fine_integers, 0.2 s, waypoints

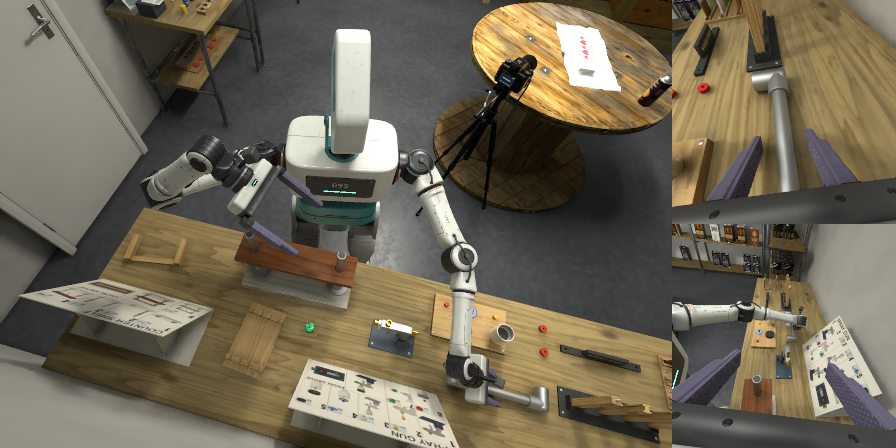R 366 -84 506, 28 77 -57, 94 -34 0, 128. L 655 526 30, 15 69 -71, 97 -22 -1, 65. Base. Camera 752 -31 1194, -50 2 -87, -3 100 5
36631,-8372,50583,-19596,-13785,-10225,12767,65477,52575,2962,-19783,-15679,-8110,6508,0,0,0

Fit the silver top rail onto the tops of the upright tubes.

36617,-8368,50575,-19593,-13789,-10224,12767,65496,52799,2261,-19803,-15674,-8135,6508,-26,2,0
